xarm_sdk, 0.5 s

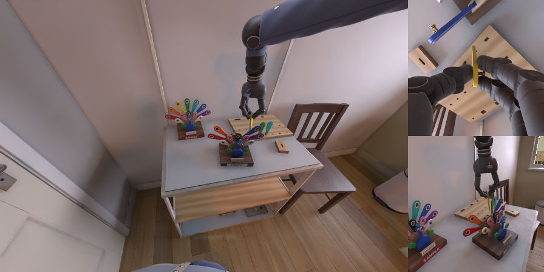R 770 -142 956, 7 -16 -98, 56 82 -10, 1, tips 0 -13 176, 15 9 178, -15 11 178. Base. Camera 139 9 1335, 74 12 -66, 15 -99 0
arm.set_servo_cartesian([770.4, -142.4, 955.5, -174.3, 8.4, 146.6])
arm.set_gripper_position(4)
arm.move_thumb(0.0, -13.3, 175.8)
arm.move_index(15.2, 9.2, 177.9)
arm.move_middle(-15.2, 10.7, 177.6)
base.move(0.0, 0.0, 0.0)

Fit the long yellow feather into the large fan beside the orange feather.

arm.set_servo_cartesian([741.3, -90.9, 981.2, -167.7, -1.2, 196.1])
arm.set_gripper_position(0)
arm.move_thumb(0.0, 0.0, 169.8)
arm.move_index(15.2, -2.2, 172.6)
arm.move_middle(-15.2, 0.9, 173.4)
base.move(0.0, -0.1, 0.0)
